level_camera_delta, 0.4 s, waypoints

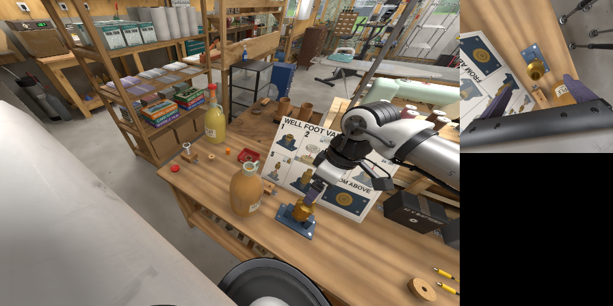R 255 380 243, 0 100 0, -76 0 -65, 104. Base. Camera 611, 0 70 72, 100 0 0

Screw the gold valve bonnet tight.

R500491501499500500505 B500500500
